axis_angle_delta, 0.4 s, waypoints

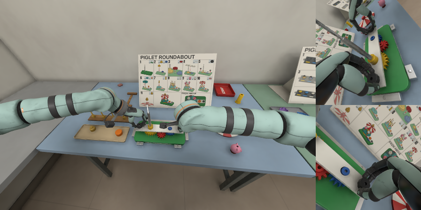R 547 -4 56, -1 0 -100, 100 2 -1, 21, tips 12 23 104, 20 56 105, 5 57 106. L 532 184 57, 0 1 -100, -52 85 1, 22, tips 13 -22 105, 20 -56 105, 5 -57 105. Base. Head 11 26. Camera 230 19 470, 73 17 -67, 18 -98 -5

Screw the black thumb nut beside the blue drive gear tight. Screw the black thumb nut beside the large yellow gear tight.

right position: -0.1 0.0 0.0; rotation: 0.01 0.00 1.00 42.6; gripper: 2.8; thumb: 0.0 -0.4 0.0; index: 0.0 0.3 0.0; middle: 0.0 0.4 0.0
left position: -0.1 0.0 -0.1; rotation: 0.00 0.00 1.00 42.6; gripper: 2.9; thumb: 0.0 0.4 0.0; index: 0.0 -0.5 0.0; middle: 0.0 -0.4 0.0
base: 0.0 0.0 0.0
